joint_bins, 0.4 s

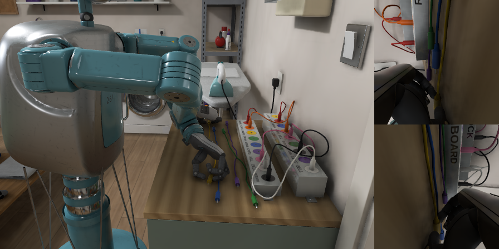R joints 101 6 -127 104 -123 110 -79, 459 -181 1, -11 -73 -68, 98 -20 7, 8, tips 16 30 106, 18 63 108, 6 44 74. L joints 99 29 -128 121 32 -108 89, 460 268 2, 5 73 -68, -100 0 -7, 9, tips 17 -30 106, 18 -63 108, 7 -44 74. Torso joints 244. Base. Camera 445 -842 436, -7 93 -37, 100 7 0

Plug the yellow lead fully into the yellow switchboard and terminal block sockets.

128 128 128 128 128 128 128 1 128 130 128 129 125 128 128 128 128 128 128 128 129 128 128 128 2 127 127 128 128 132 128 128 128 128 128 128 128 128
